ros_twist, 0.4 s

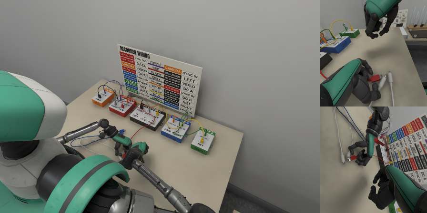R 337 -101 87, 23 -24 -94, 72 70 -1, 0, tips 18 36 106, 19 58 107, 6 44 74, -10 40 66, -21 39 60. L 334 23 -3, -41 -24 -88, -51 86 0, 16, tips 17 -25 106, 17 -69 108, 6 -43 74, -10 -40 66, -22 -39 59. Base. Camera -26 -421 917, 61 36 -70, 50 -87 -1

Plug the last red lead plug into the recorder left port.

right_twist: {linear: {x: 0.000, y: 0.000, z: 0.000}, angular: {x: 0.00, y: 0.00, z: 0.00}}
right_gripper: {position: 0.000}
right_thumb: {thumb_x: 0.000, thumb_y: 0.000, thumb_z: 0.000}
right_index: {index_x: 0.000, index_y: 0.000, index_z: 0.000}
right_middle: {middle_x: 0.000, middle_y: 0.000, middle_z: 0.000}
right_ring: {ring_x: 0.000, ring_y: 0.000, ring_z: 0.000}
right_little: {little_x: 0.000, little_y: 0.000, little_z: 0.000}
left_twist: {linear: {x: 0.000, y: 0.000, z: 0.000}, angular: {x: 0.00, y: 0.00, z: 0.00}}
left_gripper: {position: 0.009}
left_thumb: {thumb_x: 0.002, thumb_y: -0.011, thumb_z: 0.000}
left_index: {index_x: 0.003, index_y: 0.015, index_z: 0.000}
left_middle: {middle_x: 0.000, middle_y: 0.000, middle_z: 0.000}
left_ring: {ring_x: 0.000, ring_y: 0.000, ring_z: 0.000}
left_little: {little_x: 0.000, little_y: 0.000, little_z: 0.000}
cmd_vel: {linear: {x: 0.000, y: 0.000}, angular: {z: 0.000}}
